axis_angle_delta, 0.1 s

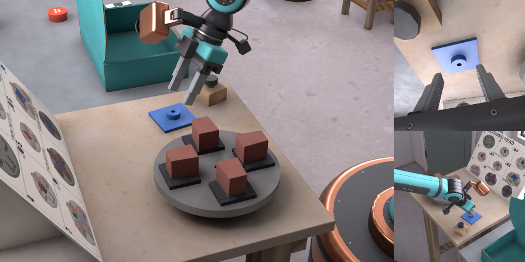R 552 -333 61, 46 -5 -88, 12 99 0, 53. Camera 1159 538 725, -48 -65 -58, -81 59 1

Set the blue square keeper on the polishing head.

position: 0.4 0.0 -0.6; rotation: -0.53 0.60 0.60 0.1
